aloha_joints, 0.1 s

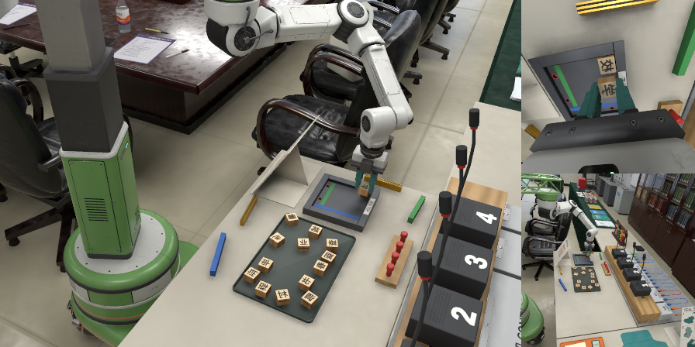R joints -35 88 123 101 -81 -58 45, 726 -78 71, -1 0 -100, 92 -39 -1, 29. Torso joints 485. Base. Camera 429 -1313 1042, -1 80 -61, 100 3 3
[-0.616, 1.540, 2.145, 1.757, -1.421, -1.020, 0.779, 0.31, 0.485, 0.000, 0.000, 0.000]

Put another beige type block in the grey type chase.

[-0.614, 1.535, 2.147, 1.752, -1.415, -1.018, 0.777, 0.20, 0.485, 0.000, 0.000, 0.000]
